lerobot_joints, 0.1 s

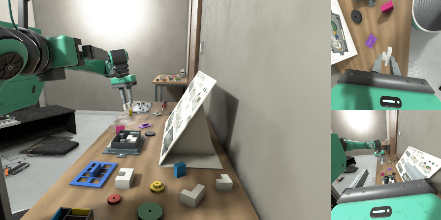R joints 26 34 11 118 -62 83 -41, 478 -234 1116, 10 99 -7, 99 -9 14, 110. L joints 67 59 -64 131 -106 98 -40, 469 255 913, 19 1 -98, -94 29 -18, 23. Torso joints 563. Base. Camera 696 -688 1124, -5 97 -25, 100 6 2
{"right_j1.pos": 26.4, "right_j2.pos": 33.7, "right_j3.pos": 11.0, "right_j4.pos": 118.5, "right_j5.pos": -62.2, "right_j6.pos": 83.1, "right_j7.pos": -41.0, "right_grip.pos": 100, "left_j1.pos": 66.8, "left_j2.pos": 59.2, "left_j3.pos": -64.1, "left_j4.pos": 131.0, "left_j5.pos": -105.5, "left_j6.pos": 98.0, "left_j7.pos": -40.0, "left_grip.pos": 21, "t1.pos": 563.2, "forward.pos": 0.0, "left.pos": 0.0, "turn_left.pos": 0.0}

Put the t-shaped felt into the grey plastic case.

{"right_j1.pos": 26.4, "right_j2.pos": 33.7, "right_j3.pos": 11.0, "right_j4.pos": 118.5, "right_j5.pos": -62.2, "right_j6.pos": 83.1, "right_j7.pos": -41.0, "right_grip.pos": 100, "left_j1.pos": 65.8, "left_j2.pos": 56.4, "left_j3.pos": -63.0, "left_j4.pos": 132.9, "left_j5.pos": -109.0, "left_j6.pos": 98.4, "left_j7.pos": -20.8, "left_grip.pos": 17, "t1.pos": 563.1, "forward.pos": 0.0, "left.pos": 0.0, "turn_left.pos": 0.0}
